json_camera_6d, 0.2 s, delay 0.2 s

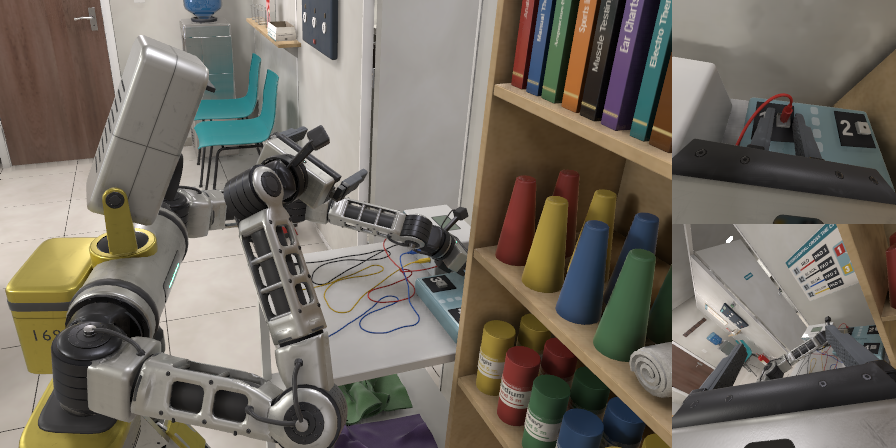R -10 -109 959, 46 -33 82, 79 58 -21, 110. L 342 106 1413, 80 44 40, 20 44 -87, 26. Base. Camera 1635, 1 -89 -45
{"right": {"position": [-0.010, -0.109, 0.959], "rotation": [0.410, -0.742, -0.531, 0.786, 0.582, -0.207], "gripper": 0.110}, "left": {"position": [0.342, 0.106, 1.413], "rotation": [0.564, -0.781, -0.270, 0.197, 0.444, -0.874], "gripper": 0.026}, "base": [0.000, 0.000, 0.000]}

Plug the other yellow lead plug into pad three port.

{"right": {"position": [-0.011, -0.109, 0.959], "rotation": [0.409, -0.742, -0.531, 0.787, 0.582, -0.207], "gripper": 0.110}, "left": {"position": [0.335, 0.100, 1.408], "rotation": [0.569, -0.778, -0.265, 0.197, 0.443, -0.875], "gripper": 0.026}, "base": [0.000, 0.000, 0.000]}
